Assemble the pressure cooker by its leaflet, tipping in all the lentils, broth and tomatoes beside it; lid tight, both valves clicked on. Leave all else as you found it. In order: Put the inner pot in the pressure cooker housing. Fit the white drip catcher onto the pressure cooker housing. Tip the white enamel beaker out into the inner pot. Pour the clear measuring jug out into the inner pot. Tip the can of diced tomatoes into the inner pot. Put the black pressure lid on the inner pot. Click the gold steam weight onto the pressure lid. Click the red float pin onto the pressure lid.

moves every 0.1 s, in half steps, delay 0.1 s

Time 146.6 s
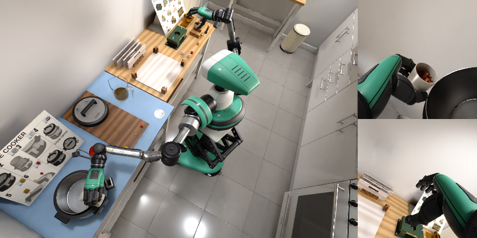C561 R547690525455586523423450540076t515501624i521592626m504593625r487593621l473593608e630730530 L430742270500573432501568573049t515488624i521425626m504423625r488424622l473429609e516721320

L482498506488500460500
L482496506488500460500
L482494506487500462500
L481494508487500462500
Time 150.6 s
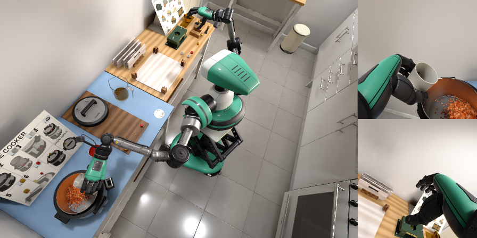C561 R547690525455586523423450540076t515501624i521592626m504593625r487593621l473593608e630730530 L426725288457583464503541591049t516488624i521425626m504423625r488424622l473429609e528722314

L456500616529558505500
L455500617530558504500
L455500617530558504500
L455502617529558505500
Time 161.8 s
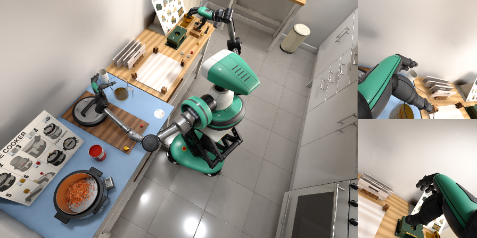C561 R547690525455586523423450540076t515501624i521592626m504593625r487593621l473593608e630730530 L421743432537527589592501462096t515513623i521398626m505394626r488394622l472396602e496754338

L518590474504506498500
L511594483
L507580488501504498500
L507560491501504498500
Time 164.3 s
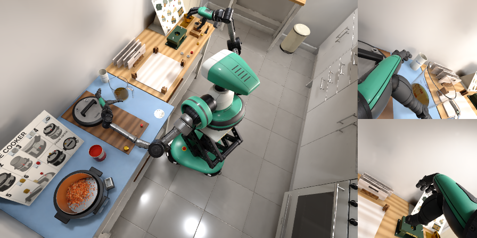C561 R547690525455586523423450540076t515501624i521592626m504593625r487593621l473593608e630730530 L426769430541524588591500458096t515533610i521375611m504374612r487374609l472383592e503770340

L519526541t500496503i500506505m500505504r500506504l500505505e503510502
L521524545501500498500m500505504l500505505
L522524546t500496502i500506504m500505504r500504503l500505504
L522522543t500497502i500507505m500505504r500504503l500505504
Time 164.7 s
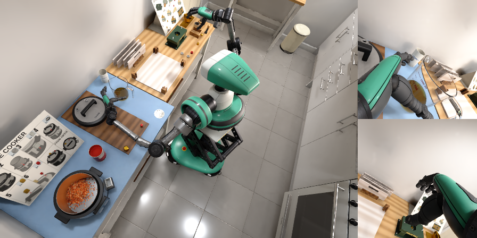C561 R547690525455586523423450540076t515501624i521592626m504593625r487593621l473593608e630730530 L430774439541524588591500457096t515529613i521381616m504379616r488380613l472389598e503773341

L520518539t500497502i500506504m500505504r500504503l500504503
L513516531i500506504m500505504r500504503l500504503
L508508516t500497501i500503501m500506503r500504503l500507504
L503502505t500496503m500506504r500504503
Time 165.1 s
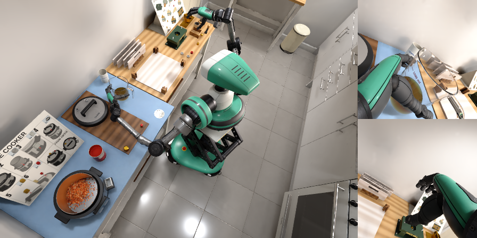C561 R547690525455586523423450540076t515501624i521592626m504593625r487593621l473593608e630730530 L433777444541523588591500458096t515525615i521386620m504385621r488385617l472395602e503775343

Lt500495503m500506503r500505503
Lt500496503m500505503r500505503l500499500
Lt500496502i501500500m500506502r500505503
Lt500496502i500499500m500501500r500505502
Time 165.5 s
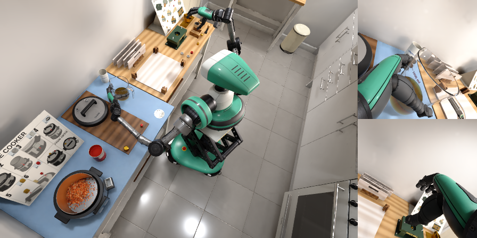C561 R547690525455586523423450540076t515501624i521592626m504593625r487593621l473593608e630730530 L433777445541524588591500458096t515520619i521387620m504391624r488391621l472397603e503774343

Lt500494503r500506501l500502501
Lt500488504i500505502m500505501r500502500l500499500
Lt501471505i500515504m500512502r500502501
Lt502454503i499523505m500517502
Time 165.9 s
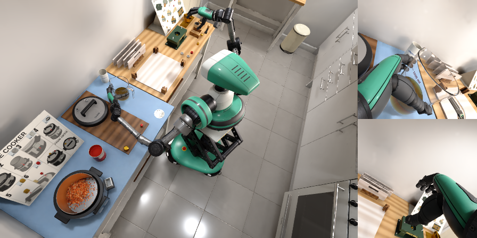C561 R547690525455586523423450540076t515501624i521592626m504593625r487593621l473593608e630730530 L433777444541524588591500458096t515514622i521387620m504390624r488393621l472397603e503775343

Lt501453502i499523505m500519502r500507502
Li499525506m500521502r500510502l500499500
L500492500i500526506m501522502
L501474498
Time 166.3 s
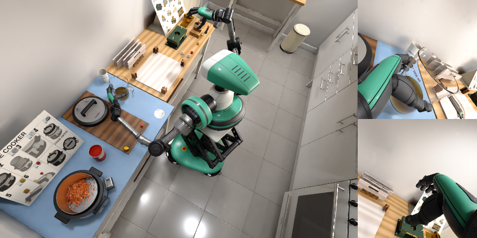C561 R547691525455586523423450540076t515501624i521592626m504593625r487593621l473593608e630730530 L433776445541524588591500458096t515512622i520387620m503389624r487393621l472397603e503774343

L500450487500496497500r501510502
L498430458501484493500
L498420429501470486500t500457501
L498416409502462481500
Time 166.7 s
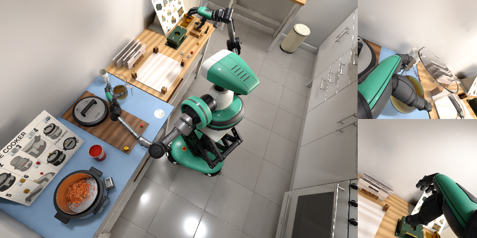C561 R547690525455586523423450540076t515501624i521592626m504593625r487593621l473593608e630730530 L431762434528521594596493473096t515513623i520386619m503389624r487393621l472397603e506767334

L497414398503458480500
L495414391503454480500
L494418385503454480500t499458501i500527506m501523502
L492428381506454479500
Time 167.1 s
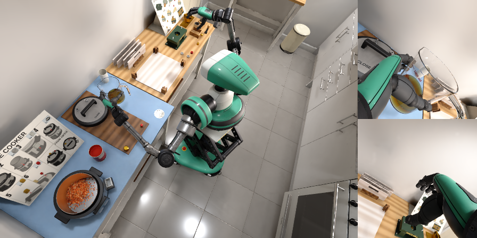C561 R547690525455586523423450540076t515501624i521592626m504593625r487593621l473593608e630730530 L429744410498518598597478506096t515513623i520386619m503389624r487393621l472397603e519763322

L492440376507452478500e550498476
L493452371510450477500e546500481
L491466367512450479500t498458501e547504483
L490482364513450480500
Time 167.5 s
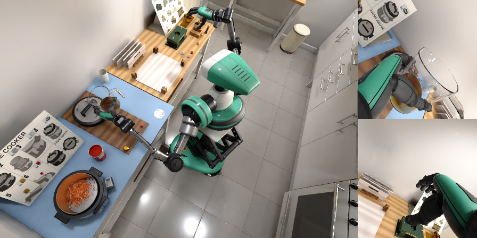C561 R547691525455586523423450540076t515501624i521592626m504593625r487593621l473593608e630730530 L426736386469514594587464534096t515513622i520386619m503389624r487393621l472397603e529763318

L490490364514450483500
L490498364514452483500
L489500363517452482500t499459501i500528506m501524502e525502494
L488500365518452484500e521498493
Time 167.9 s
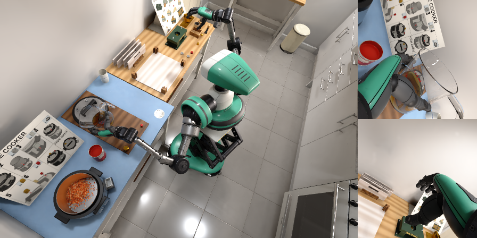C561 R547690525455586523423450540076t515501624i521592626m504593625r487593621l473593608e630730530 L422735357439512578564449557096t514512622i520386619m503389624r487393621l472397603e536765316

L489500366518452487500e512494494
L489500366520452488500
L490500369519452489500t499460502
L490500382517456491500
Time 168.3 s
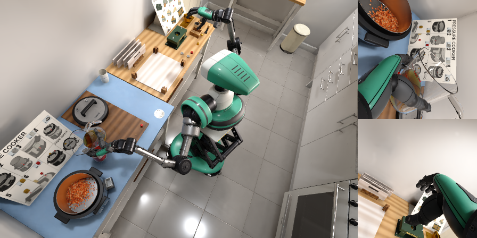C561 R547690525455586523423450540076t515501624i521592626m504593625r487593621l473593608e630730530 L418735328417509554537436568096t514513622i520386619m503389624r487393621l472397603e537763316

L490500400516464492500
L492498427512474494500e490486497
L496498453508482496500
L500500477t500461502m501525503
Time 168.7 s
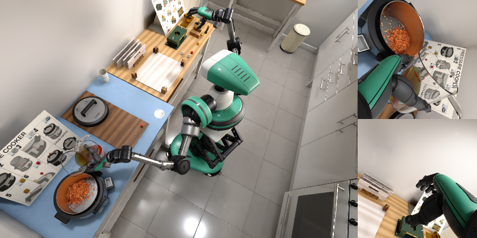C561 R547690525455586523423450540076t515501624i521592626m504593625r487593621l473593608e630730530 L416735311408509537520429568096t513513622i520387620m503389624r487393621l472397603e535761315

L501498493
L501498498500498500500
hold
hold
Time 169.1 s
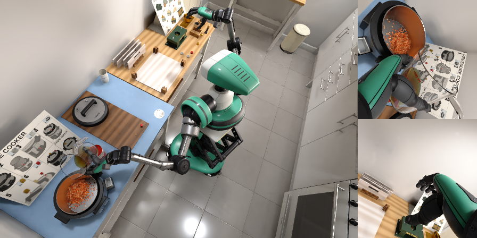C561 R547690525455586523423450540076t515501624i521592626m504593625r487593621l473593608e630730530 L416735310407510536519429568096t513513622i520387619m503389624r487393621l472397603e535761315

hold
hold
Lt500462502i500529506
L503496500
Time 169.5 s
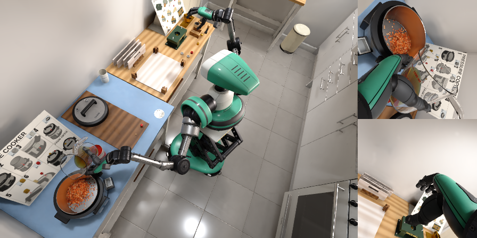C561 R547690525455586523423450540076t515501624i521592626m504593625r487593621l473593608e630730530 L416735310407510536519429568096t513513622i520387620m503389624r487393621l472397603e535761315

hold
hold
L504496501510500500500
L507496501517500501500
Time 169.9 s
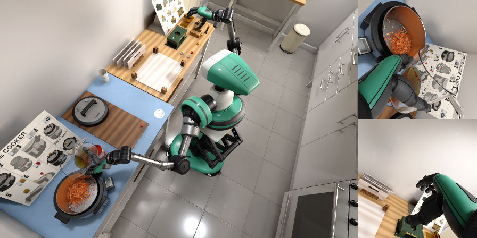C561 R547690525455586523423450540076t515501624i521592626m504593625r487593621l473593608e630730530 L416735310407509536519427566096t513513622i521387620m504389624r487393621l472397603e535761315

L507496501524500502500
L508496499530502501500
L507496498533502501500
L505494494531500499500t501462502i500530506r501512503
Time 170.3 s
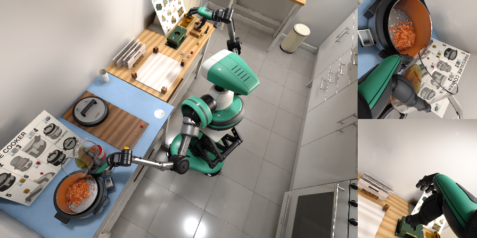C561 R547690525455586523423450540076t515501624i521592626m504593625r487593621l473593608e630730530 L418734310407501537519415550096t513513622i521387620m504389624r487393621l472397603e534763316

L502494491531500497500
L502494488531500497500
L500494487531500497500
L500492484532500498500e487490500
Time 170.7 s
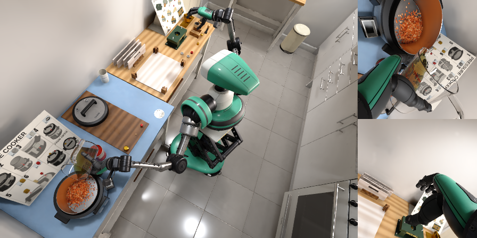C561 R547690525455586523423450540076t515501624i521592626m504593625r487593621l473593608e630730530 L418733307407495537517406529096t515513622i521387620m504389624r487393622l472397603e530763317

L500490484532500498500e487490500
L499490482530500498500
L499488482530500498500
L498488480531500497500
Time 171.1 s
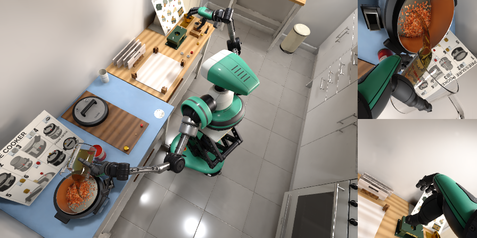C561 R547690525455586523423450540076t515501624i521592626m504593625r487593621l473593608e630730530 L417731303407488534514401503096t516513622i521387620m504389624r487393622l472397603e527762318

L499486479531500497500
L499488476531500497500
L499488476532500498500
L497488478532500498500
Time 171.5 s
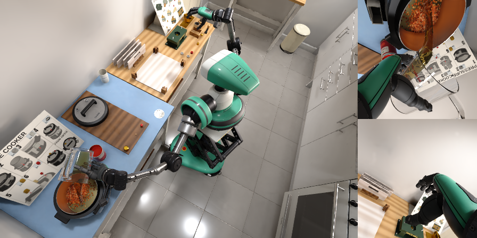C561 R547690525455586523423450540076t515501624i521592626m504593625r487593621l473593608e630730530 L417728297406482531512403479096t516513622i521387620m504389624r488394622l472397603e522758319

L497488475531500497500
L497490475528500497500
L499492479525500497500t496461501
L500492484520498498500
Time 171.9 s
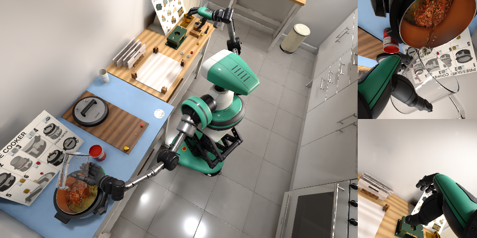C561 R547690525455586523423450540076t515501624i521592626m504593625r487593621l473593608e630730530 L416726292406479527509409460096t516513622i521387620m504389624r488394622l472397603e517754320

L499496492
hold
hold
hold
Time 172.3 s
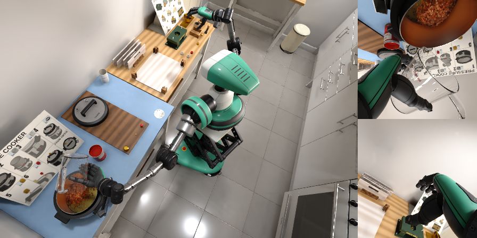C561 R547690525455586523423450540076t515501624i521592626m504593625r487593621l473593608e630730530 L416726292406479526509410458096t516513623i521387620m504389624r488394622l472397603e517753320

L501498498502500501500
hold
L502498501t495461501m501525502
hold
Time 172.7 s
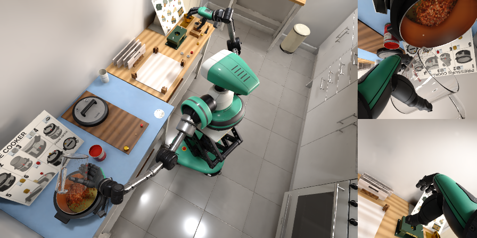C561 R547690525455586523423450540076t515501624i521592626m504593625r487593621l473593608e630730530 L416726291406478526509410457096t516513622i521387620m504389624r488394622l472397603e517753320

hold
hold
L501500506492500501500
L502502514482500501500
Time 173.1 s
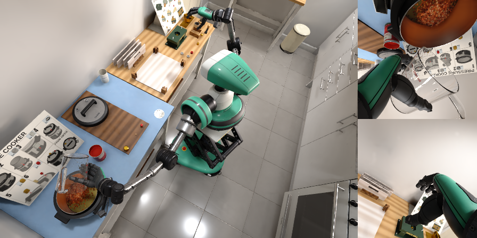C561 R547690525455586523423450540076t515501624i521592626m504593625r487593621l473593608e630730530 L416726292406478526510409460096t516513622i521387620m504389624r488394622l472397603e517754320

L503506522473500502500
L505508529465502503500
L504512537453502504500
L506516541444500506500
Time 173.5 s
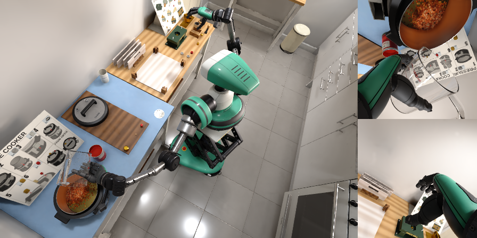C561 R547690525455586523423450540076t515501624i521592626m504593625r487593621l473593608e630730530 L417729299407486533512401491096t516513622i521387620m504389624r488393622l472397603e522758319

L506518543438500507500e546524491
L506518541435500507500e547516489
L505514535435502507500
L505510532435502507500
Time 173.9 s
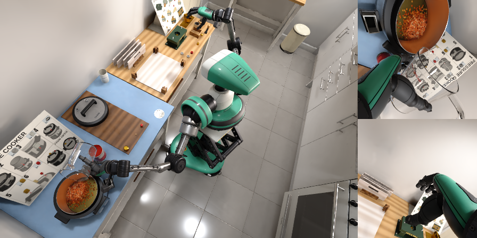C561 R547690525455586523423450540076t515501624i521592626m504593625r487593621l473593608e630730530 L418733307407495537517407532096t515513622i521387620m504389624r488393622l472397603e531763317

L504506534435504507500
L504504539440508508500
L507502572454522509500e529506495
L510500606470536512500e521508499
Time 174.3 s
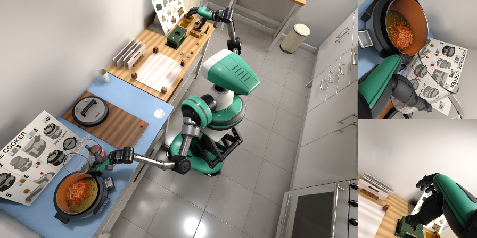C561 R547690525455586523423450540076t515501624i521592626m504593625r487593621l473593608e630730530 L419735318411507544527430566096t515513622i521387620m504389624r488393622l472397603e538764316

L511498624478542511500e512510502
L511496627481544511500e503508502
L511498627481546511500
L510498628483546512500
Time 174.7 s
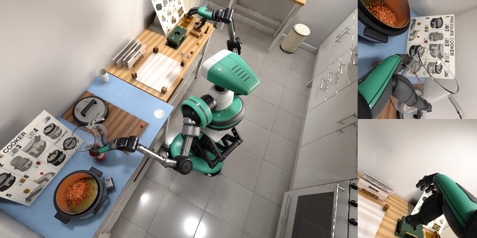C561 R547690525455586523423450540076t515501624i521592626m504593625r487593621l473593608e630730530 L422735346428509569554444563096t515513622i521387620m504389624r488393622l472397603e539766316

L510496628484546513500
L509496630483548515500e475492503
L509498630485548516500e469488503
L509502630486548517500e462488506
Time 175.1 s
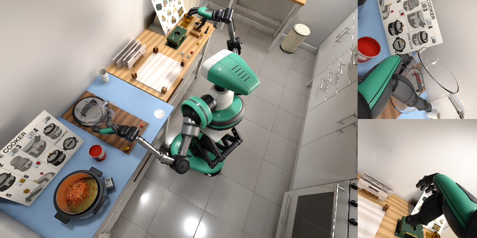C561 R547690525455586523423450540076t515501624i521592626m504593625r487593621l473593608e630730530 L425735375455513588578458546096t515513622i521387620m504389624r488393622l472397603e534765317

L507512629488548518500e461492507
L506524627489548520500
L507538623491546521500
L506550617491546521500
